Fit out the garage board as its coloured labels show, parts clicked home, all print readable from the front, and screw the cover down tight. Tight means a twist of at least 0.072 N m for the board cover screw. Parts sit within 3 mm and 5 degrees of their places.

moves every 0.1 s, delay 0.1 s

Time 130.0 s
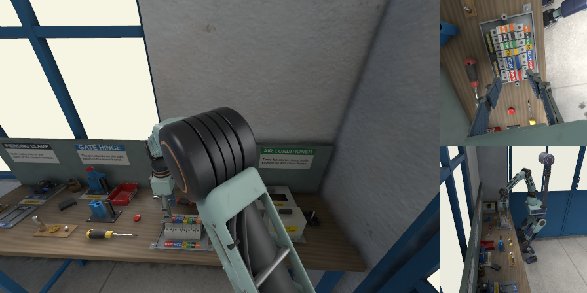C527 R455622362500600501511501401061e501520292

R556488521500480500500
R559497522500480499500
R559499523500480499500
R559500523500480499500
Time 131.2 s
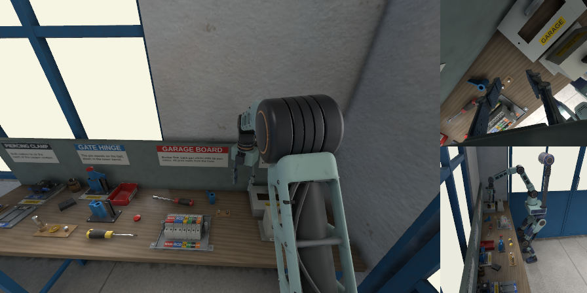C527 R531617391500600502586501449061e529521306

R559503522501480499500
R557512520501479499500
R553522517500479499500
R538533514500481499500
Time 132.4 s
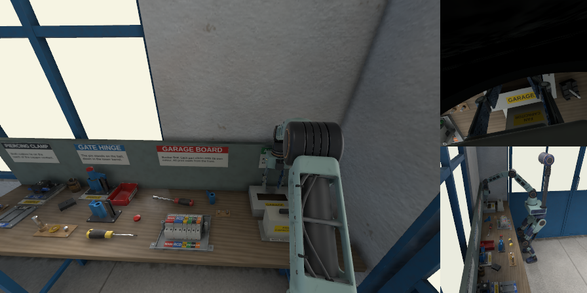C527 R565634404500600503600500497061e545534321

R502517510
R502520508
R500516502
R500508499
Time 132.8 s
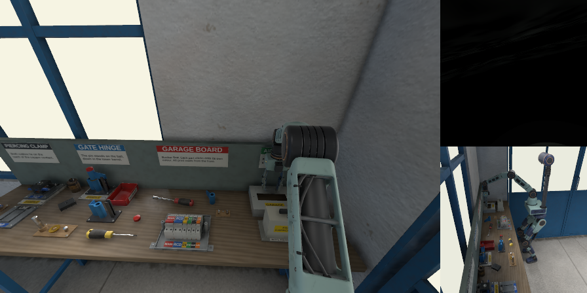C528 R566640407500600503600500497061e546538324

hold
R500500500
R500500500500500500477
hold
hold
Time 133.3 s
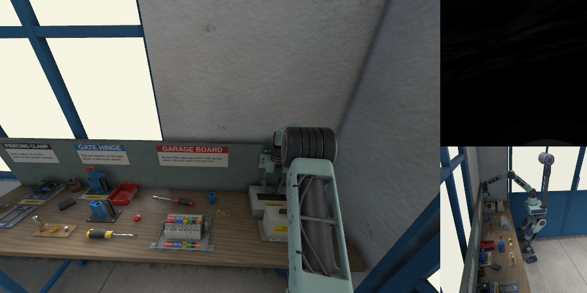C527 R566642407500600504600500497061e546538324

hold
hold
hold
hold
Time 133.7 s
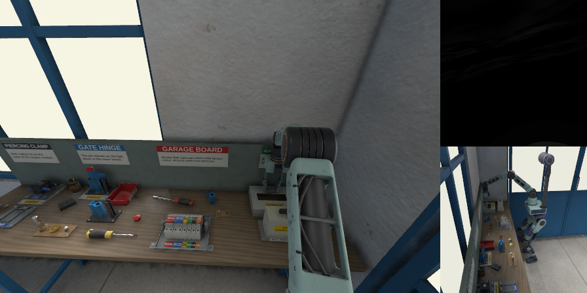C527 R566642407500600504600500497049e546538324

hold
R500483500
R499465500
R499448499
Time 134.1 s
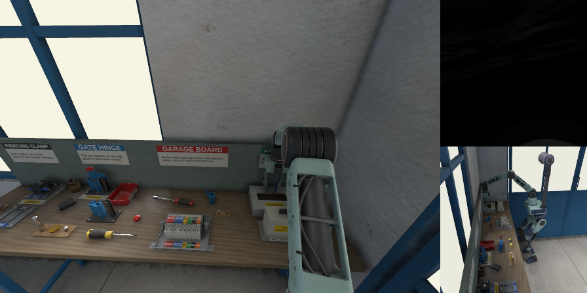C528 R565637407500600504600500497049e545536322

R497440497
R487440493
R473445489
R457462485
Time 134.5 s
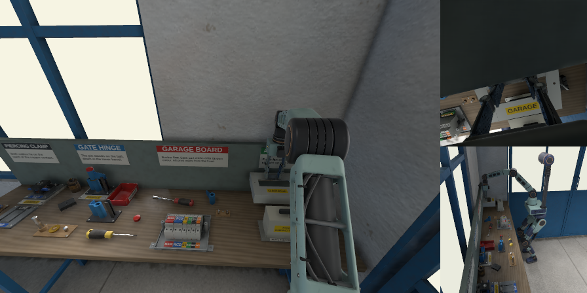C527 R562612405500600504600500497049e542528315

R445477482
R441490480
R440496478
R439499477
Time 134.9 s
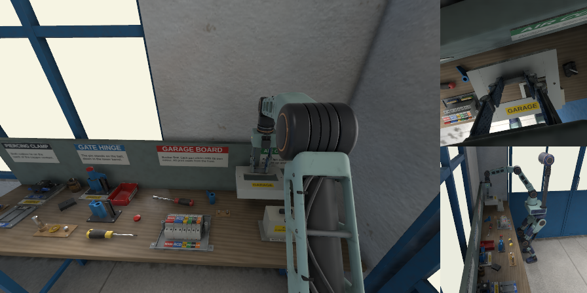C527 R538603397500600504600500497049e532520305

R439500477
R439500478
R439499478
R440499478
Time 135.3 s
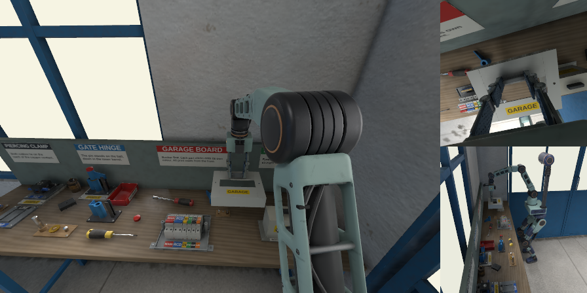C527 R515603388500600504600500497049e526517299

R439499477
R440500477
R440501478
R441508479
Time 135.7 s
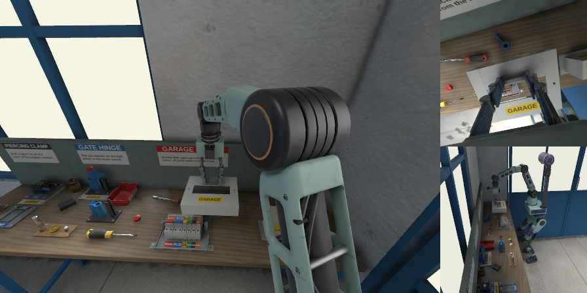C527 R488603378501600504600500497049e519515294

R445518480
R461530485
R476537491
R490527497
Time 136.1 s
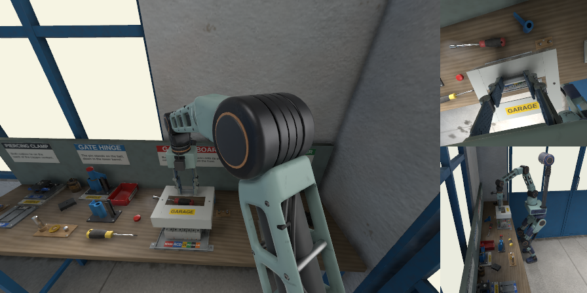C527 R465611370501600504600499497049e512518295

R497511499
R500501499
hold
hold
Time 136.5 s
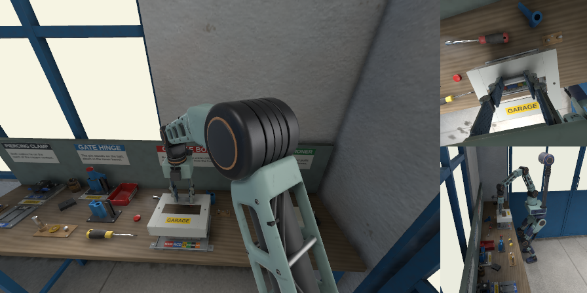C527 R462619369500600504600500497049e510519297

R500513500
R500527500
R500533501
R500528500
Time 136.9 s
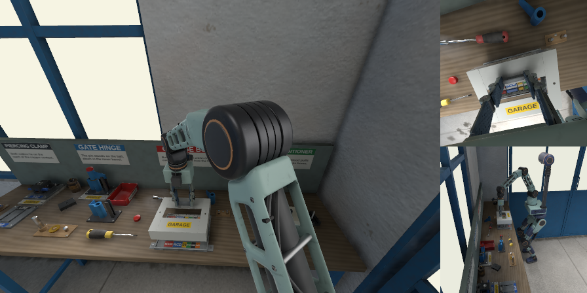C528 R462628369500600504600500497049e508521299

R500518500
R500507500
R501501500
hold
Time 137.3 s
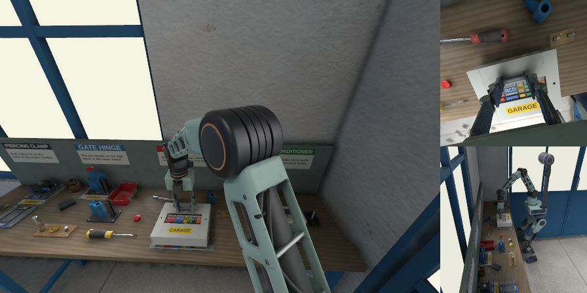C527 R462633369500600504600500497049e507522301

hold
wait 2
R499501499
R500509499
R500517500
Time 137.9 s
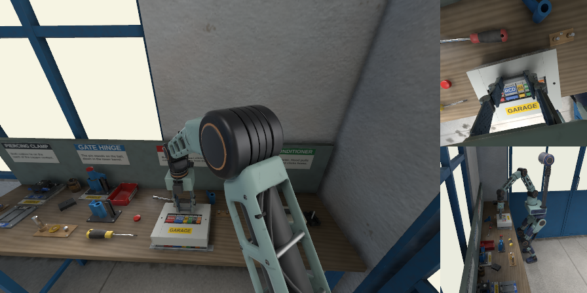C527 R462634369500600504600500497049e506523302

R500513500
hold
hold
hold
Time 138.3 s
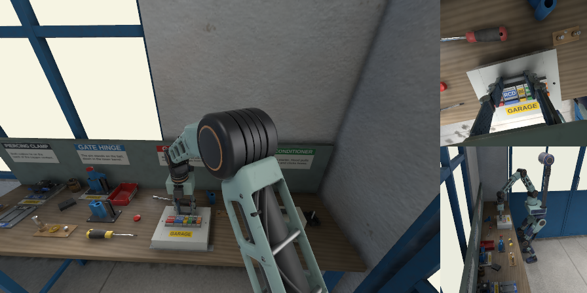C527 R462638369500600503600500497049e506524303

R500500501500500500510
R500500500500500500509
R500500500
hold
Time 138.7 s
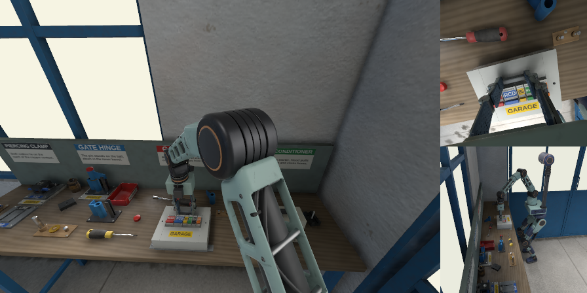C527 R462638369500600504600500497056e506524303

hold
hold
R501482500500495500500
R503465501500489499500
R512460504499478499500
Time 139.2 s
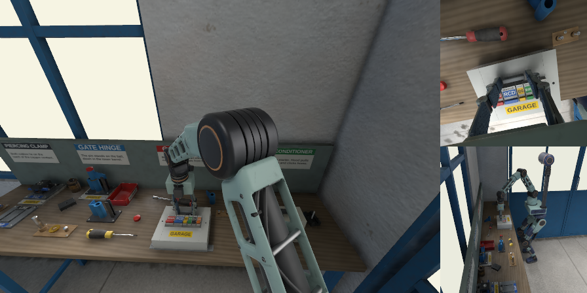C528 R463636369500600504600500500058e507523302

R521469508498468499460
R531480512499463499500
R537489514499462499500
R539497514499463499500
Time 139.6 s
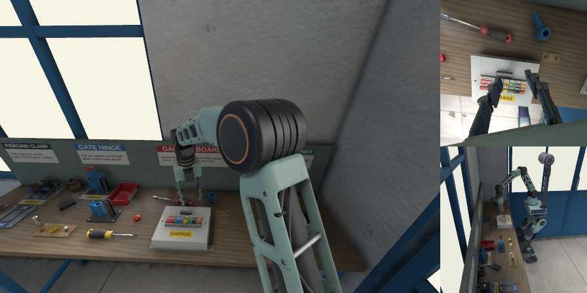C527 R473621373500600503588499548044e517519300

R540502515499463499500
R539509514499463499500
R535516514499462499500
R528526511499462499500
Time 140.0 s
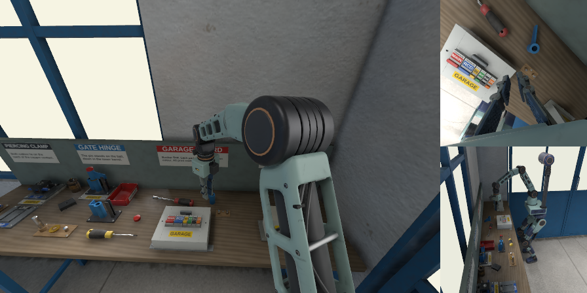C527 R488622378500600502555499583018e523519303

R520533508499464499500
R510537504499475500500
R503537501500486500500
R500524500500494500500
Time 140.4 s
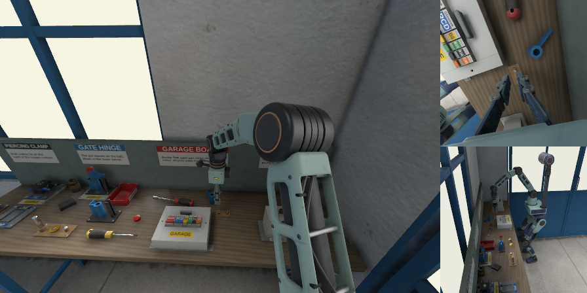C528 R497638382500600499507501600018e529525312

R500510499
R500502500
R500500500
hold
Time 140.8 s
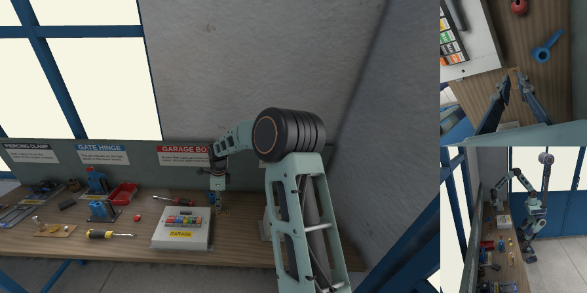C527 R497643382500600500503500600018e529526313

hold
R501510501501500499500
R502520501
R501521501
R501514500
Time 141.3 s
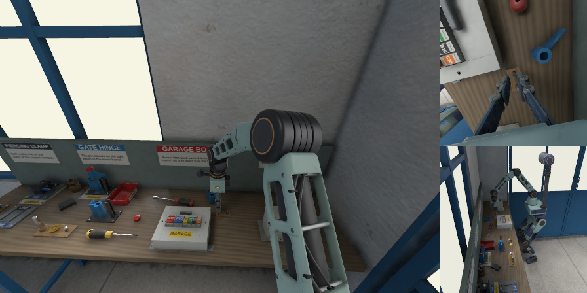C527 R498648382501600500503500600018e528528316

R500507500
hold
hold
R500500500500500500482
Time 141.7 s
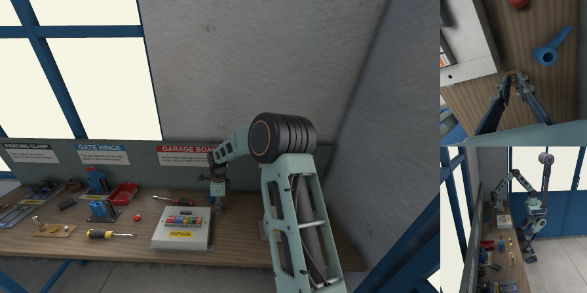C527 R498651382500600500503500600018e528529316

hold
hold
hold
hold
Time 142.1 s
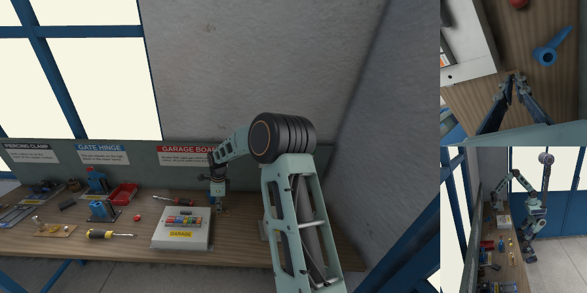C527 R498651382501600500503500600008e528529317

hold
hold
hold
R500489500
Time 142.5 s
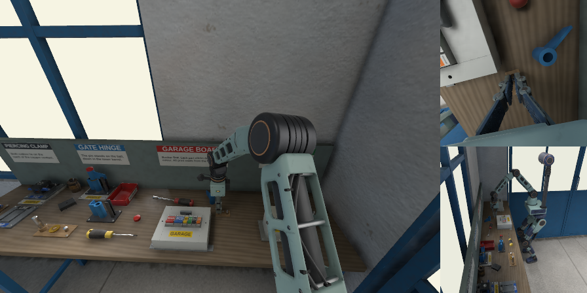C527 R498651382500600500503500600008e528529317

R500476500
R500459499
R497447499
R486445495
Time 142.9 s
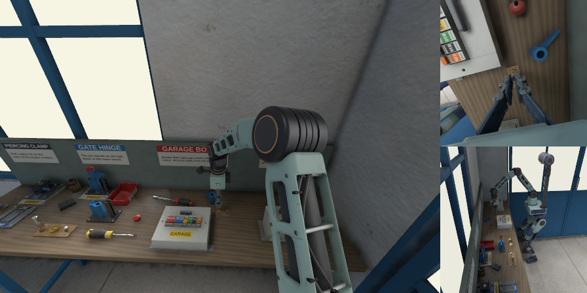C527 R497634382500600501503499600008e529523310

R473451489
R459465484
R449478481
R444491479
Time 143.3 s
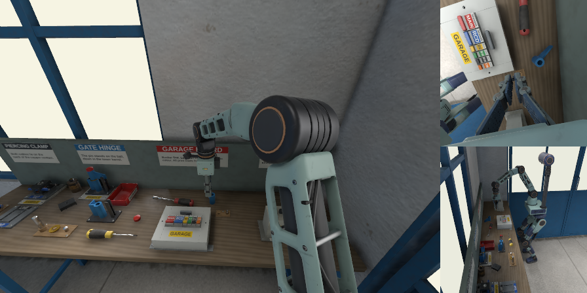C527 R481618376501600501503499600008e523520303

R443497479
R443501479500500501500
R443504479
R444512479
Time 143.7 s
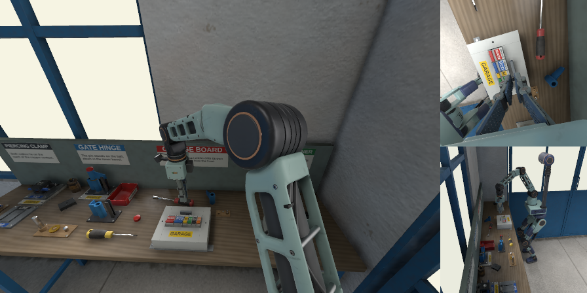C527 R456618366501600500503500600008e513522304

R449522480
R464533486
R480537493
R492526497
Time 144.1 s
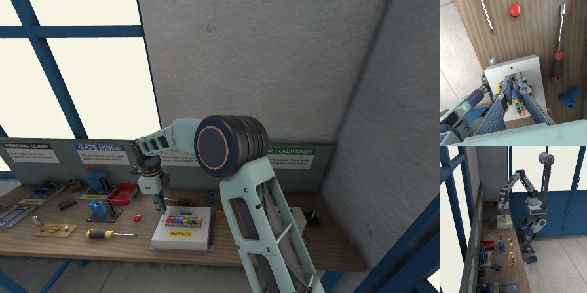C527 R440631360501600500503500600008e503528308

R497511499
hold
hold
hold
R500504501
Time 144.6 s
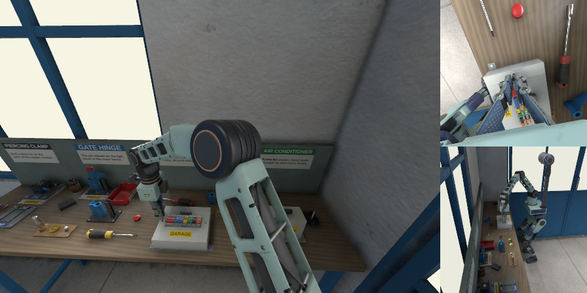C527 R439633360500600500503500600008e503529308

R500507501
R500508501
R500506500
R500505500
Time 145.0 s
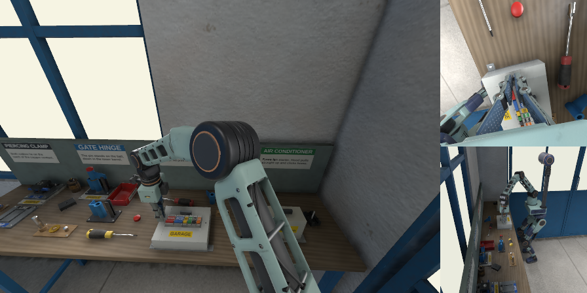C527 R439636360500600500503500600008e502530309

R500505500
hold
hold
hold
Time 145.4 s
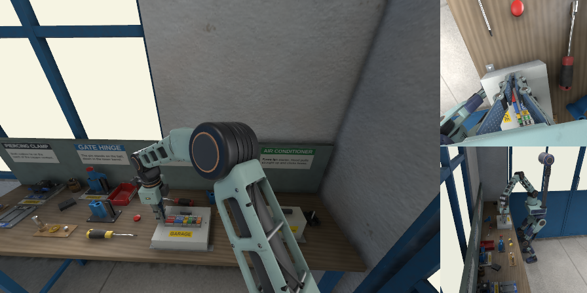C527 R439638360500600500503500600008e502531310

R500504500
R500507500500502500500
R500505500500512500500
R500501500500523500500
R500501500500529500500
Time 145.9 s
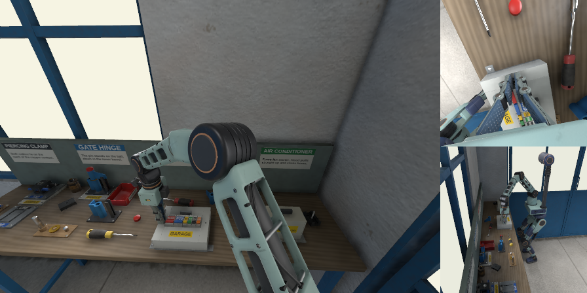C527 R439639360500600500516500599008e500531309

R500501500500528501500
R500501500500518500500
R500501500500507500510
R500501500500501500505
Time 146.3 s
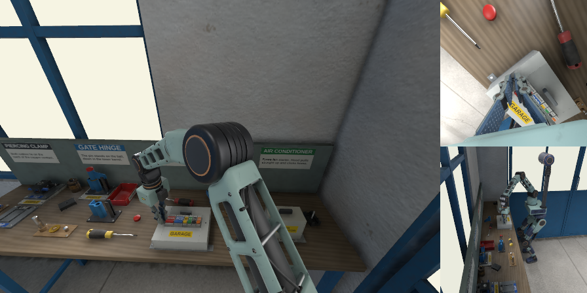C527 R439639360500600500546500589008e499530308

hold
hold
hold
hold
R501479501500498500505
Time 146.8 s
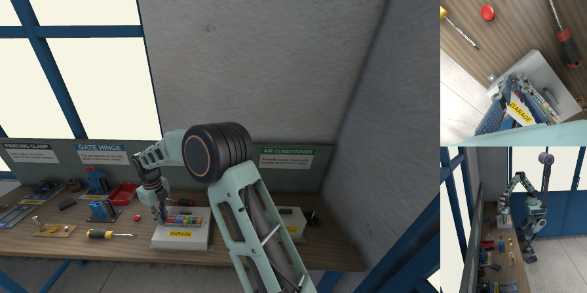C527 R439639360500600500547500588013e499530308

R505458502500496500500
R519451506500494500500
R535458510499492500500
R548473515499492500500
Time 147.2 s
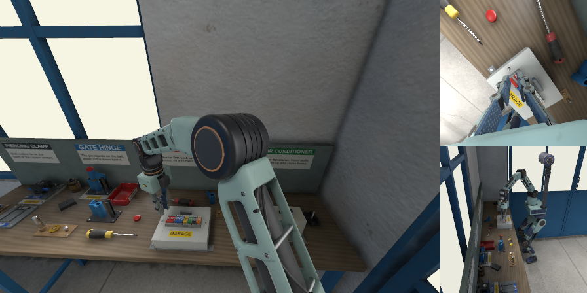C527 R445623362500600500541500591018e504526304

R555486517500492500500
R558495519500491500500
R560499519500491499500
R560501519499491499500
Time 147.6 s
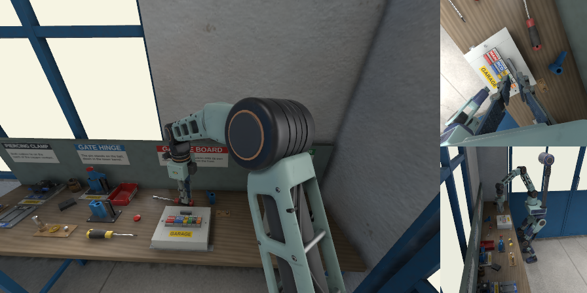C527 R472617370499600500527500596018e519519301

R559502518500491499500
R558507518500491500500
R555514517500491500500
R548529515500491499500
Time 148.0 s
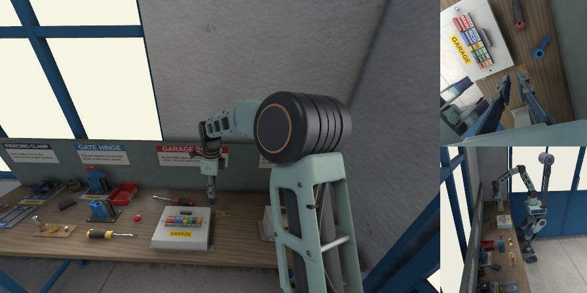C527 R494619378499600500515500599018e527518301

R535542512500492499500
R519548507500494499500
R507545502
R501529500501498500500
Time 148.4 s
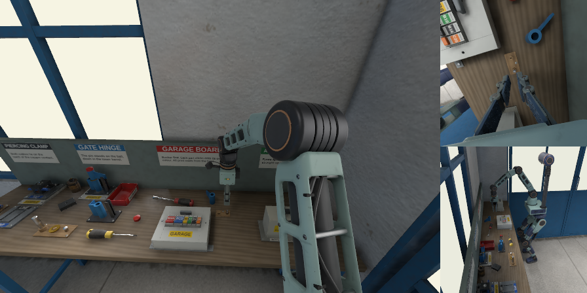C528 R508640382500600499505501600018e532524310

R499512500501499500500
hold
hold
hold
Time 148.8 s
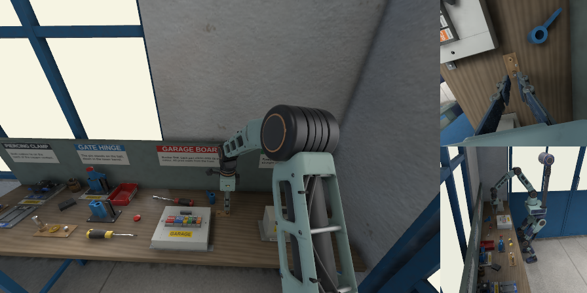C527 R507643382500600500504500600018e532525311

hold
R501510500
R502519501
R502520501
R501515500
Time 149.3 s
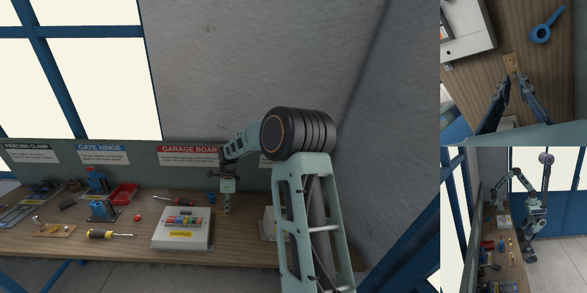C528 R508648382500600500504500600018e532527314

R500507500
hold
hold
R500500500500500500482
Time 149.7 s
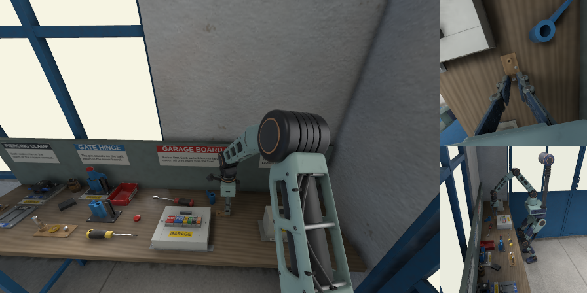C527 R508651382500600500504500600018e532528315

hold
hold
hold
hold
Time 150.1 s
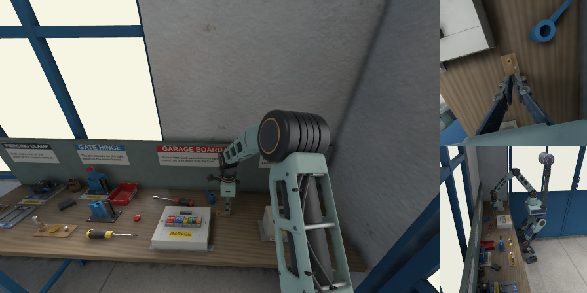C527 R508651382500600500504500600008e532528315

hold
hold
hold
R500488500
R500473500
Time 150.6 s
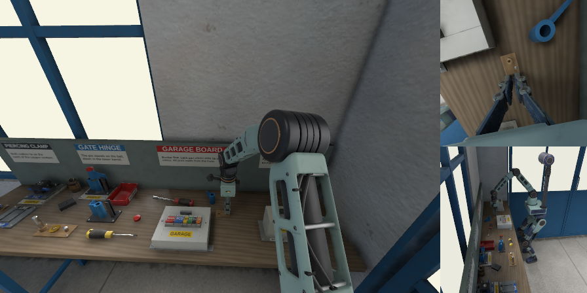C527 R508651382500600500504500600008e532528315

R499455499
R495445495
R481451481
R467466466
